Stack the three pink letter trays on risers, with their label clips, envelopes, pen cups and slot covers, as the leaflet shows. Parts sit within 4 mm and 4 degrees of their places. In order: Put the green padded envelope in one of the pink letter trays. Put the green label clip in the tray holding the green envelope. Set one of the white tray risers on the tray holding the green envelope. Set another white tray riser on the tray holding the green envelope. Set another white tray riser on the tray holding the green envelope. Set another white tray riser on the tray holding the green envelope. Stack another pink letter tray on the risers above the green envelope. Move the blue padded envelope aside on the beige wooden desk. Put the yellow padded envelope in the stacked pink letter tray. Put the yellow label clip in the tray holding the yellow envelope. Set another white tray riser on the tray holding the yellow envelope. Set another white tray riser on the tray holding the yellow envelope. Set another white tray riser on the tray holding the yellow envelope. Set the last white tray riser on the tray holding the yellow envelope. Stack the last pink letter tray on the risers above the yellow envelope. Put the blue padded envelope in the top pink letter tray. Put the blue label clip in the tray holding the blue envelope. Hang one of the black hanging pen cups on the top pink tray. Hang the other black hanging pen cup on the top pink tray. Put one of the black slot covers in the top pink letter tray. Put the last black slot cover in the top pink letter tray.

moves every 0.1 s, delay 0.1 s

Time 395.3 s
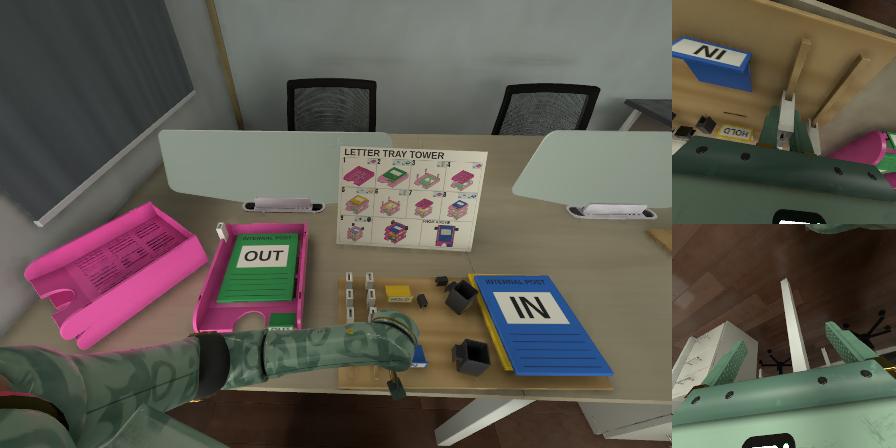C544 R587675232515591540406500534110e537598158 L522658320500591542400500501015e449612288 E520544

L492459502497499499500e501502497
L480465507493498498500e492501499
L464479513489498497500
L453492517488498496500
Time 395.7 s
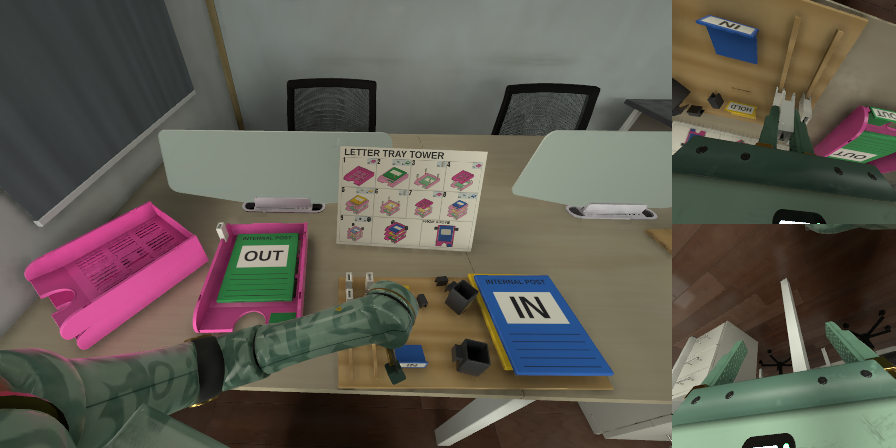C544 R587675232514590540406500534110e536598158 L518642321502593537400502499015e448613287 E520544

L449500517491498496500
L448502516493498496500
L448502515496498496500
L448502515498498497500
